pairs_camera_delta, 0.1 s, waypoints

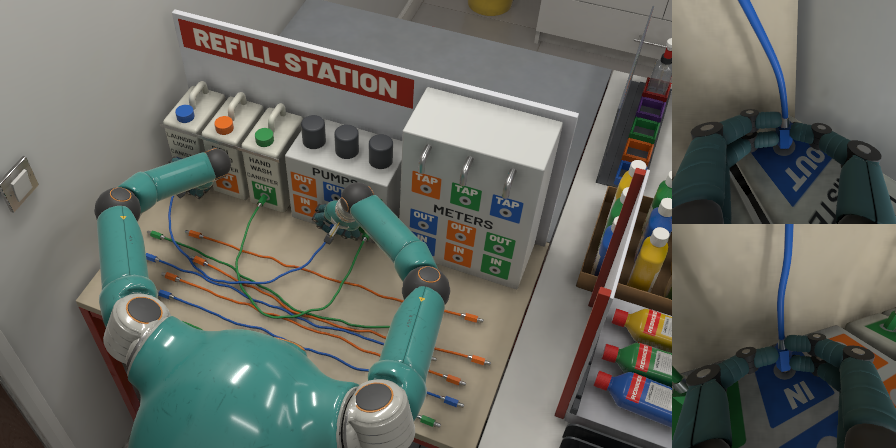R -9 12 2042, -24 28 93, -86 -51 -6, 8, tips 0 -14 130, 12 9 132, -12 13 131. L -394 -114 2162, -48 12 87, -65 -71 -27, 7, tips 0 14 129, 12 -9 130, -12 -12 131. Base. Camera 1623, -3 -64 -77

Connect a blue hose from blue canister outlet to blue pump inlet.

R: position x=+6 y=-9 z=+7 rotation rx=+0.4 ry=+0.5 rz=+0.4 grip=-8 thumb thumb_x=+0 thumb_y=+27 thumb_z=-23 index index_x=+0 index_y=-23 index_z=-18 middle middle_x=+0 middle_y=-26 middle_z=-17 | L: position x=+6 y=-8 z=+7 rotation rx=+0.2 ry=+0.3 rz=+0.1 grip=-7 thumb thumb_x=+0 thumb_y=-25 thumb_z=-22 index index_x=+0 index_y=+21 index_z=-15 middle middle_x=+0 middle_y=+25 middle_z=-17 | base forward=+0 left=+0 turn_left=+0.0
